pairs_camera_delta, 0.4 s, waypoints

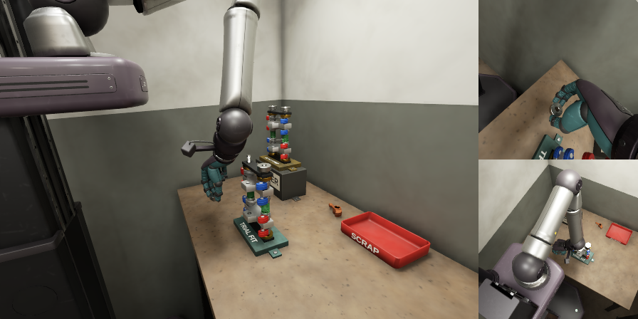R -71 101 625, 6 95 30, -54 -22 81, 25, tips 15 27 124, 24 67 125, 6 67 125, -10 40 59, -22 41 54. Base. Camera 372, -6 -95 -30

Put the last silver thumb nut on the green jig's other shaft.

position x=+33 y=-114 z=-30 rotation rx=-0.6 ry=-10.3 rz=-3.1 grip=-15 thumb thumb_x=+0 thumb_y=+10 thumb_z=-2 index index_x=-1 index_y=-5 index_z=-1 middle middle_x=+0 middle_y=-7 middle_z=-1 ring ring_x=+0 ring_y=+2 ring_z=-3 little little_x=+0 little_y=+1 little_z=-2
